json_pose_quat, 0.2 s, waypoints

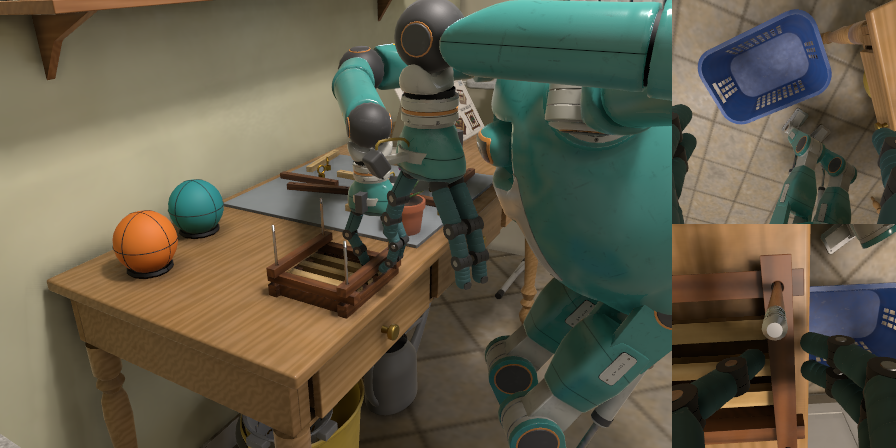R 375 124 57, -2 2 -100, -87 49 3, 26, tips 0 -23 145, 12 20 147, -12 20 147. L 310 424 219, 0 0 -100, 56 -83 0, 126, tips 0 75 145, 12 -74 147, -12 -74 147. Base. Camera 359 1049 514, 8 -92 -39, -100 -7 -5
{"right": {"position": [0.375, 0.124, 0.057], "rotation": [0.007, 0.506, -0.862, -0.013], "gripper": 0.026, "thumb": [0.000, -0.023, 0.145], "index": [0.012, 0.020, 0.147], "middle": [-0.012, 0.020, 0.147]}, "left": {"position": [0.310, 0.424, 0.219], "rotation": [0.003, 0.956, 0.293, 0.000], "gripper": 0.126, "thumb": [0.000, 0.075, 0.145], "index": [0.012, -0.074, 0.147], "middle": [-0.012, -0.074, 0.147]}, "base": [0.000, 0.000, 0.000]}

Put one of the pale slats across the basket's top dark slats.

{"right": {"position": [0.375, 0.124, 0.058], "gripper": 0.030, "thumb": [0.000, -0.024, 0.145], "index": [0.012, 0.023, 0.147], "middle": [-0.012, 0.023, 0.147]}}
